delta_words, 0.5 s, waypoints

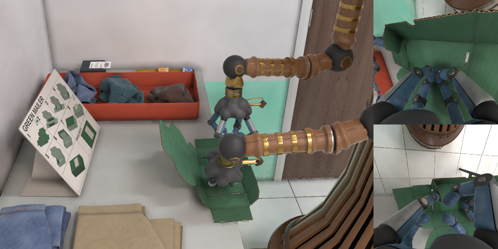R 183 906 1328, 2 98 -18, -61 -13 -78, 14, tips 0 1 178, 34 0 132, 0 34 132, -34 0 132. L 130 954 1179, -5 84 55, 77 38 -51, 0, tips 0 6 178, 10 -2 180, 1 -11 181, -9 -3 179. Base. Camera 976, 1 53 85, 100 -2 0

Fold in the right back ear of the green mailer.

R left 56 down 1 away 71 tipnear 11 ccw 22 tipleft 5 open 1t500500500i500500500m500500500r500500500 L right 3 down 12 away 1 tipaway 0 open 1t500473480i458502465m500545463r542503465 B500500500
